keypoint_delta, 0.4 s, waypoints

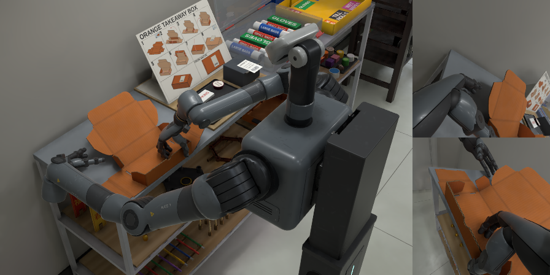R -134 1177 1304, 21 97 -10, -95 22 20, 57, tips 18 8 123, 27 81 124, 6 82 123, -15 76 121. L -411 1125 1239, 72 20 66, 69 -32 -65, 96, tips 17 12 122, 29 -105 124, 6 -106 125, -18 -106 121. Base. Camera 2002, -1 65 76, 100 2 0

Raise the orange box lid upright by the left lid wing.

R503520501515492495509502496t499501500i500500501m500501502r500500500 L506506509498497503497498502t500500500i500500500m500500500r500500500 B500500501
